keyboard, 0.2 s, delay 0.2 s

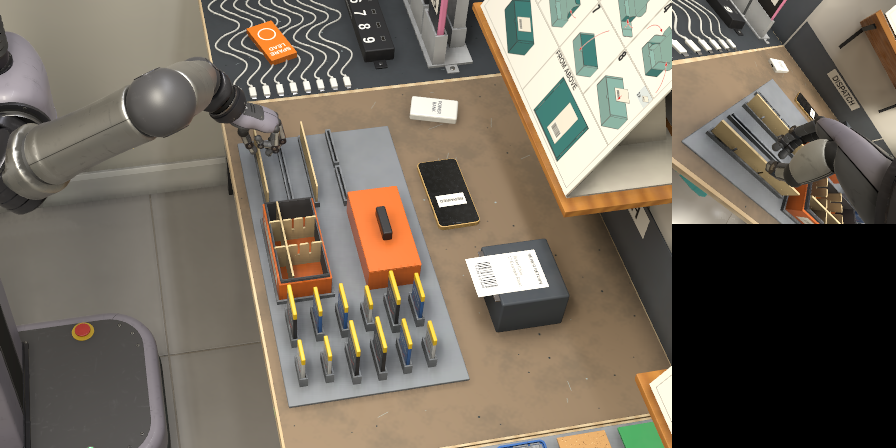R -89 1350 1336, 0 100 0, 99 0 14, 13, tips 13 27 104, 20 52 106, 5 51 106, -8 34 56. Base. Camera 1433, 2 76 65, 100 -3 0

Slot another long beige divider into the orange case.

> f1
